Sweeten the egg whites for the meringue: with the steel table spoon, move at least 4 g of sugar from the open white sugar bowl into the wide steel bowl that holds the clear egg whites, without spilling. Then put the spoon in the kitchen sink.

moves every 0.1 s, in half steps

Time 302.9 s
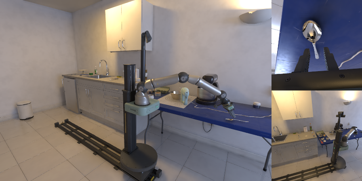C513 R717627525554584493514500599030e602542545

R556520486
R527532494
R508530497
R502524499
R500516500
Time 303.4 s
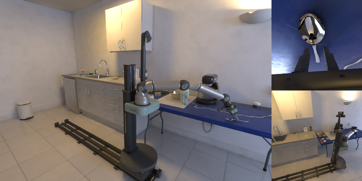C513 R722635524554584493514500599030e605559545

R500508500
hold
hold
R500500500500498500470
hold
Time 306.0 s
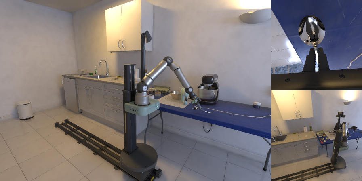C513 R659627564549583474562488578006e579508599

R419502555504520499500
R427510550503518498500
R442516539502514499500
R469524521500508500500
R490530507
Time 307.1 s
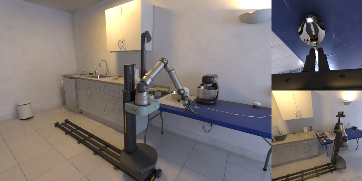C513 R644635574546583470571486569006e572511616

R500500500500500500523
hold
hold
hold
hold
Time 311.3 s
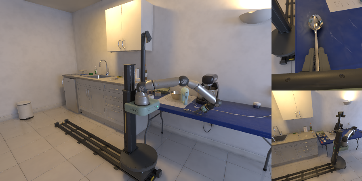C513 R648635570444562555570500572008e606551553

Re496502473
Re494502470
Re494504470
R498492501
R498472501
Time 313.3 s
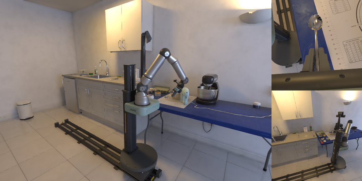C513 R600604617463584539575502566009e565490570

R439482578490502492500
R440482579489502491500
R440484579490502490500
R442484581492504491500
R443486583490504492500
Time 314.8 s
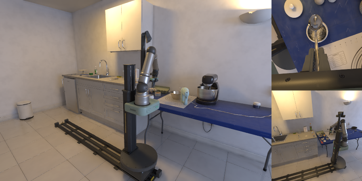C513 R553592681488598514581501559008e537483600

R485496525
R494498509499500498500
hold
hold
hold
hold
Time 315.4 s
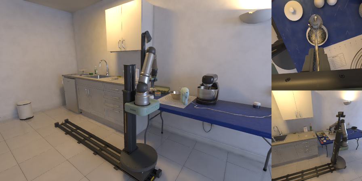C513 R552592683490599513581500559008e537484603

Re512500497
Re520502494
R502500499
R501500497493500497500
R502496496487500492500
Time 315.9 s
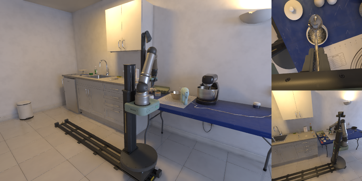C513 R552592682490599512581501559008e539484602

R504494495480500485500
R506492491475500481500e494510526
R506492491471500479500e505514528
R508490490471500479500e514518531
R508490490471500479500e511520534
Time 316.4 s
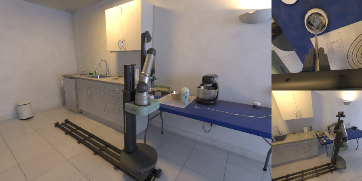C513 R553590680508599488581501559008e539487609

R508496490471502479500e512524538
R504516495473502482500e519532545
R500536500478500486500e520536547
R499550503486498490500e515534543
R497552502491498494500e518532536
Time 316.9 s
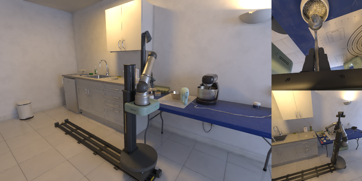C513 R554596679523592467581501559008e543495621

R497548502496500498500e516526528
R498540501
R501532497504500502500
R504526495508500504500e499498496
R507518493513500508500
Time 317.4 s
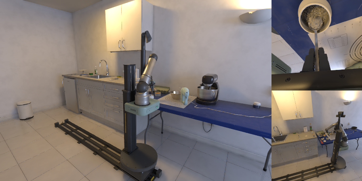C513 R554606679522592468581501559008e545499625

R506512491517500510500
R508510487519500514500
R508510490519500514500
R506512491517500515500
R504512492517500515500
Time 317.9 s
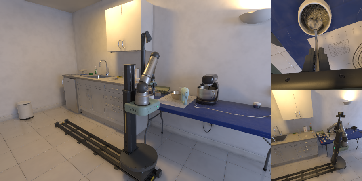C513 R556610676511598484581501559009e549495616

R506512491519500514500
R505514494519500514500
R504514495519500514500
R504514495518500512500
R502514496518500512500
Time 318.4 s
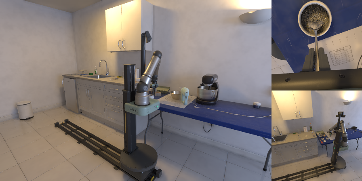C513 R558613674498600501581501559009e554493608

R502514499519500514500
R501512497519500514500
R502510499519500514500
R502508499519500514500
R502506496519500514500
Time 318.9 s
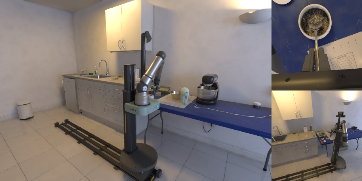C513 R558616674486597519581500559008e563495600

R502504496519500514500
R504504495519500514500
R505504494519500514500
R506502491519500514500
R506502491519500514500
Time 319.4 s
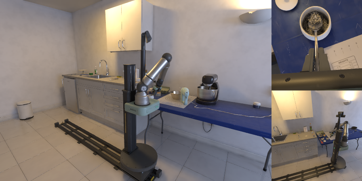C513 R559617672474590536581500559008e576500588

R507504488519500514500
R508504490519500514500
R506504491519500514500
R504506492519500514500
R504508495519500514500
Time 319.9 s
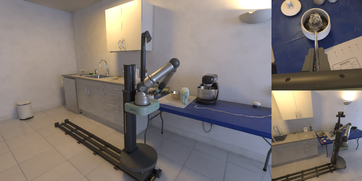C513 R561619670463578551581500559008e591514572

R503508498519500514500
R502508499519500514500e545582442
R498508501519500514500
R498504501519500514500
R500494500517500510500
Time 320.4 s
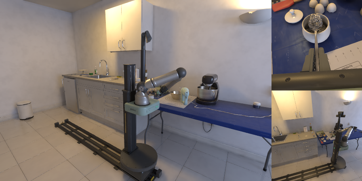C513 R561621670454562563581500559008e602535558

R502488496512500507500
R501492497505500504500
hold
hold
hold
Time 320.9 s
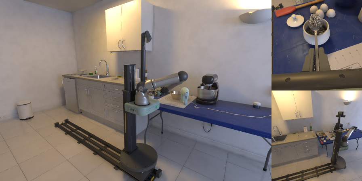C513 R561619669452557566581499559008e603540553

hold
hold
hold
hold
hold
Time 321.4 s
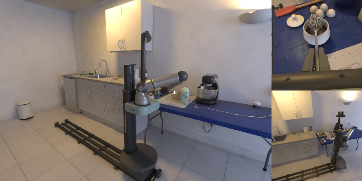C513 R561619669452558566581499559009e603540553

R502484499504500502500
R504468495508502504500
R514458493510506508500
R524456496510512508500
R538470503508522504500
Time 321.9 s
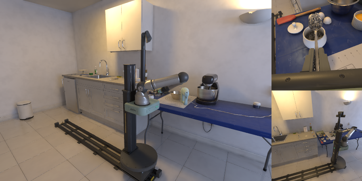C513 R564611668453551572584499555009e601542545

R548488511503530501500
R555498513498534501500
R558498514498538501500
R560498513500538500500
R558498511499538498500
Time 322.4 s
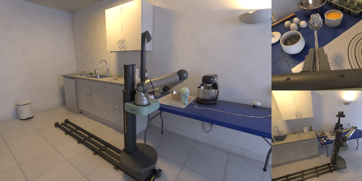C513 R579609672478551584597500525008e599536544

R558498511497538499500
R558498511497538499500
R559500508500536500500
R559498508500536500500e489464534
R557498509497538499500e486456546
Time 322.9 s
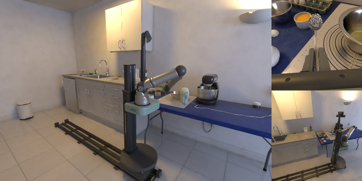C513 R596609674508552585600500490008e596526551

R557498509497538499500e487460548
R559498505497538499500e488468547
R558496507499536498500e489472548
R556498508499538498500e488474554
R555498506496536498500
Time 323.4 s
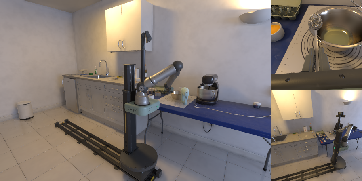C513 R611608677538553576590499456008e593517564

R538498503485524493500
R522498500475512488500
R509496499468504485500
R502494496465500485500
R499494496464498483500
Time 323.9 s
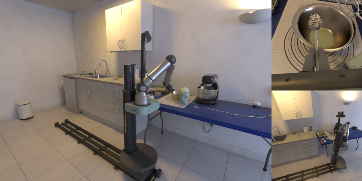C513 R617607677552563557583478448008e580503583

R498494497466498482500
R499494496467498484500
R499492496465498485500
R501492497467496484500
R499494498467494484500
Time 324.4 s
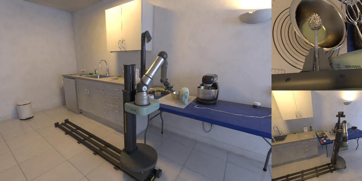C513 R617606676562569538578451462008e565495599

R504496499469490483500
R504496502470486481500
R504496502470486481500
R502496503472486483500
R502496503472486483500
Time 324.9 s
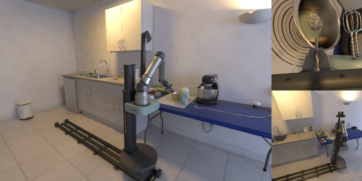C513 R618604676570567526571431488008e560495606

R504496502470486481500
R505494504470486481500
R505494504470486481500
R502494503472486483500
R502494503472488483500
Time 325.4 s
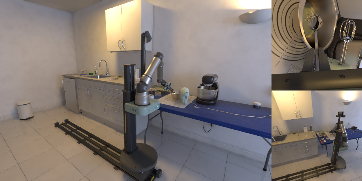C513 R619603677578561518558421518008e557497612

R504494502475488485500
R502496503479490487500
R504496502484492491500
R502498503488494493500
hold
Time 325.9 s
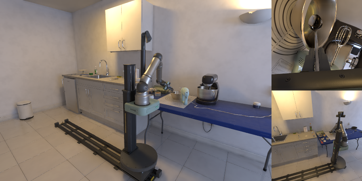C513 R620602678582555514547420538008e556499616

hold
hold
hold
R495494496505504504500
R489488491512506507500
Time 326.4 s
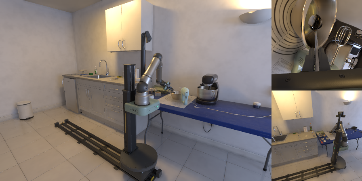C513 R620602677582555514548420537008e556498615

R483482485518510509500
R478478481523514513500
R474474479526516516500
R474472479527516518500
R474472479527516518500
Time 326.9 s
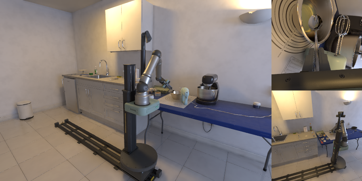C513 R614595672576563517561422512008e551490606

R472472480527518518500
R469472487528518517500
R466472497527518515500
R462472509527518515500
R459472521526520516500
